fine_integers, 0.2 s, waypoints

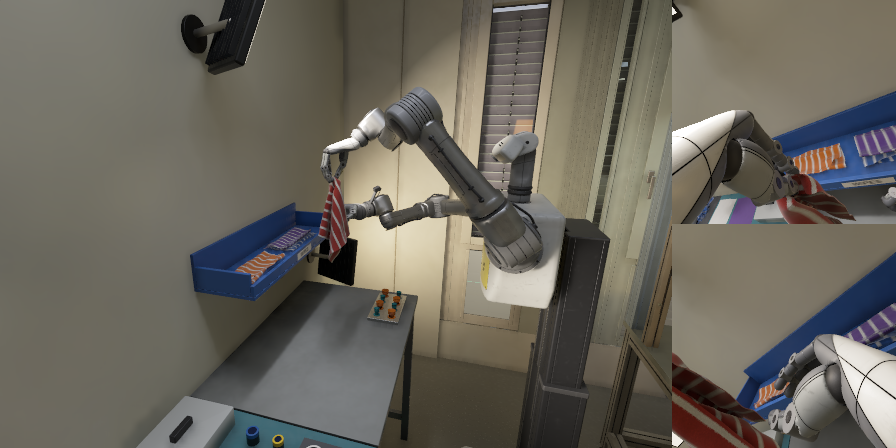R 642 -94 465, 8 98 -17, 100 -8 0, 25, tips 15 30 134, 25 71 136, 6 71 136, -12 71 131. L 635 0 634, 19 9 -98, -89 -41 -21, 0, tips 16 -38 136, 26 -52 135, 6 -54 137, -11 -51 131. Base. Camera 216 1178 831, 31 -91 -28, -95 -32 -1
64249,-9350,46498,-14037,-12892,-11786,2451,1523,3034,13417,2464,7116,13565,628,7093,13563,-1150,7131,13138,63456,-28,63430,-24960,15956,-1656,0,1633,-3792,13563,2575,-5237,13515,613,-5413,13682,-1124,-5106,13097,0,0,0

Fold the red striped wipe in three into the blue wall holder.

64747,-8972,48725,-13631,-12940,-11634,2451,1495,3020,13416,2461,7111,13566,629,7086,13517,-1152,7126,13141,63333,-174,66040,-24948,15943,-1648,0,1926,-6540,12551,2134,-3927,12970,577,-4494,13228,-1124,-5093,13092,12,1,-1
